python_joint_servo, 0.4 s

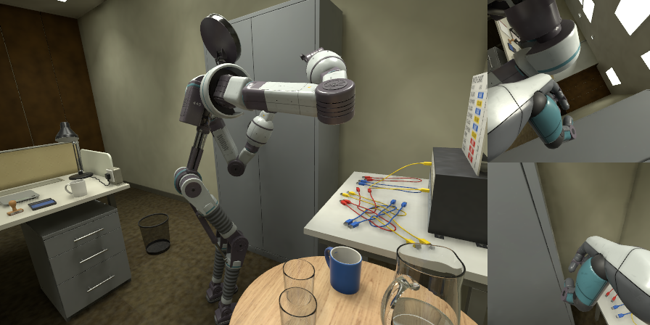R joints 84 69 -41 134 77 -64 76, 579 -151 1262, 4 62 -78, 100 0 5, 7, tips 24 39 133, 26 77 135, 9 54 93. L joints 38 -1 -34 137 -148 -110 105, 314 237 1276, 17 97 18, 98 -18 1, 7, tips 24 -39 133, 26 -78 136, 9 -54 93. Torso joints 493. Base. Camera -336 -1247 1251, 38 89 -24, 91 -40 -7
right.servo_j([1.465, 1.199, -0.709, 2.339, 1.352, -1.122, 1.324])
right.gripper.move(0.007)
right.move_thumb(0.024, 0.039, 0.133)
right.move_index(0.026, 0.077, 0.135)
right.move_middle(0.009, 0.054, 0.093)
left.servo_j([0.655, -0.024, -0.592, 2.398, -2.577, -1.927, 1.830])
left.gripper.move(0.007)
left.move_thumb(0.024, -0.039, 0.133)
left.move_index(0.026, -0.078, 0.136)
left.move_middle(0.009, -0.054, 0.093)
torso.move(0.493)
base.move(0.000, 0.000, 0.000)

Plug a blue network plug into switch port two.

right.servo_j([1.316, 1.155, -0.608, 2.333, 1.213, -1.108, 1.393])
right.move_thumb(0.024, 0.038, 0.133)
right.move_index(0.026, 0.078, 0.135)
left.servo_j([0.652, -0.023, -0.592, 2.397, -2.577, -1.929, 1.831])
left.move_index(0.026, -0.077, 0.135)
left.move_middle(0.009, -0.054, 0.092)
